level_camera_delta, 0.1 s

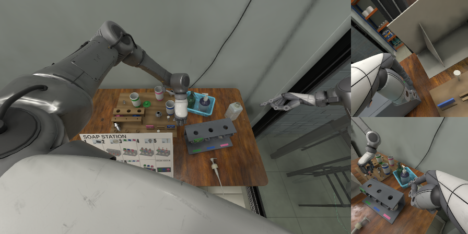R 452 547 354, -48 82 -32, -43 10 90, 0, tips 27 85 103, 30 114 134, 5 43 70, -11 40 63. L 15 697 397, 0 100 -2, -7 2 100, 5, tips 16 -35 134, 17 -66 136, 7 -47 80, -11 -44 71. Base. Head 22 58. Camera 847, 0 85 53, 100 0 0

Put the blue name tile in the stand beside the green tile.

R500500500t500500499i500504498m500500500r500500501 L469520523501505500499t500500499i500500499m500500500r500500499 B500500500
